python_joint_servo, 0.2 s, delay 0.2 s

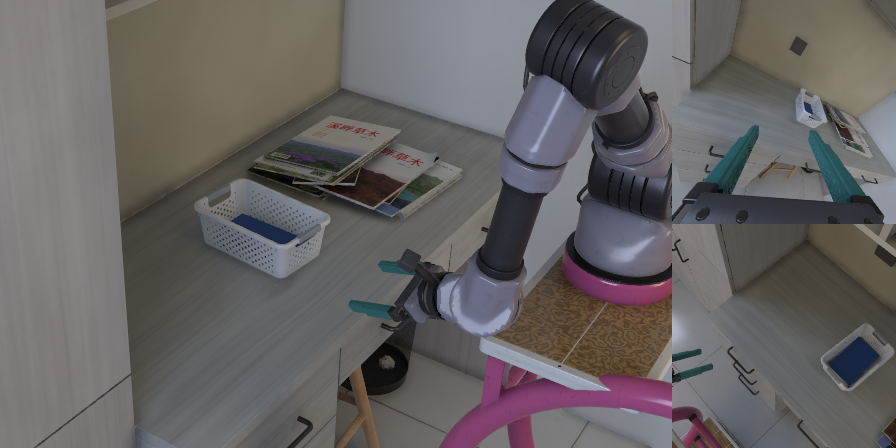R joints -89 42 -15 141 -104 66 -43, 520 178 255, 88 -25 -40, -7 -91 42, 72. Camera -133 1379 1199, 44 -73 -52, -84 -54 5
arm.servo_j([-1.561, 0.741, -0.264, 2.453, -1.822, 1.144, -0.758])
arm.gripper.move(0.072)

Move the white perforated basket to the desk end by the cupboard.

arm.servo_j([-1.346, 0.776, -0.352, 2.409, -1.952, 0.986, -0.749])
arm.gripper.move(0.066)
